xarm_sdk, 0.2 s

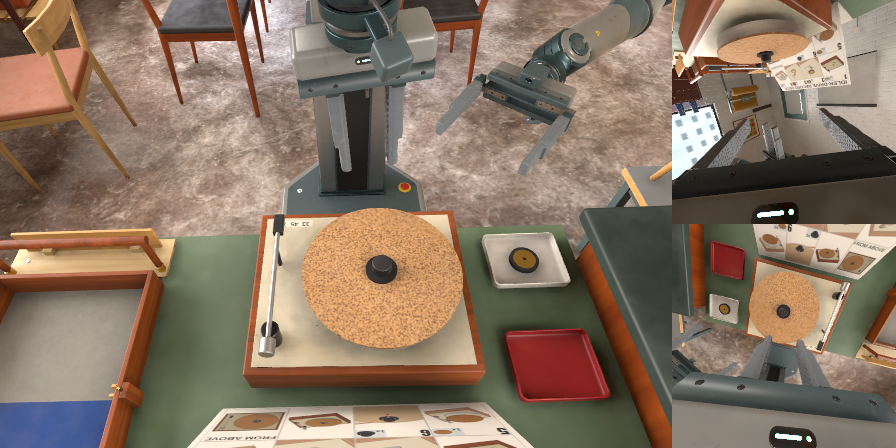R 633 0 1144, -7 7 -100, 9 -99 -7, 44. L 532 180 1059, 75 -66 -6, 66 75 1, 128. Base. Camera 1012 -30 1514, -60 -2 -80, 1 100 -4
right.set_servo_cartesian([633.3, 0.1, 1143.5, -175.8, 3.5, 5.4])
right.set_gripper_position(294)
left.set_servo_cartesian([531.9, 179.5, 1058.9, 171.0, 86.6, 129.3])
left.set_gripper_position(850)
base.move(0.0, 0.0, 0.0)

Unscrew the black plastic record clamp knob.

right.set_servo_cartesian([648.4, 23.0, 1146.6, -179.7, 0.2, 4.8])
left.set_servo_cartesian([525.8, 184.8, 1061.8, 109.7, 78.9, 65.4])
base.move(-0.1, 0.0, 0.0)
